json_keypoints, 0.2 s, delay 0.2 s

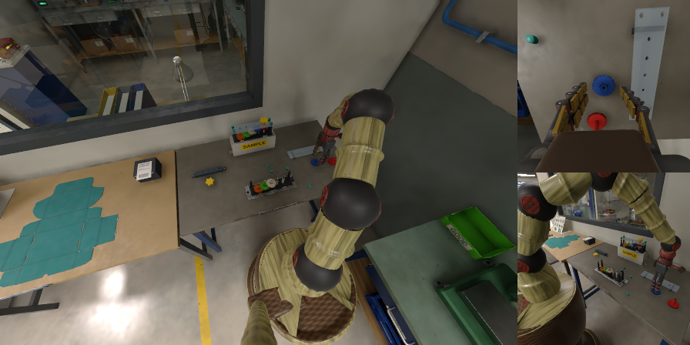R 545 -374 55, 0 1 -100, 100 -3 0, 69. Base. Camera 45 164 892, 51 -16 -84, -31 -95 0
{"arm": {"points": [545.6, -375.2, 175.1, 500.5, -372.9, 55.3, 589.7, -375.5, 54.9]}, "base": [0.0, 0.0, 0.000]}

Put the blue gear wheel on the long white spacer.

{"arm": {"points": [545.9, -374.2, 173.6, 501.0, -372.3, 53.7, 590.2, -375.0, 53.5]}, "base": [0.2, 0.1, 0.000]}
